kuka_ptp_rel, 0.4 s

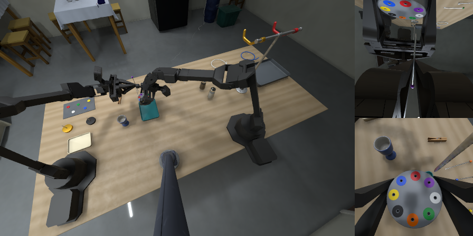R joints 59 34 68 17 48 149, 344 76 913, 9 55 -83, 99 -14 1, 66. L joints 30 13 117 108 67 -132, 364 91 1006, -2 -100 -3, 100 -2 -3, 1. Camera -98 -16 1449, 45 -12 -88, -25 -97 0

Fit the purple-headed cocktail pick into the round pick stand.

R: GRIP(59.4)
L: PTP_REL {A1 0.42, A2 1.31, A3 0.02, A4 0.97, A5 0.12, A6 -1.58}
L: GRIP(0.0)
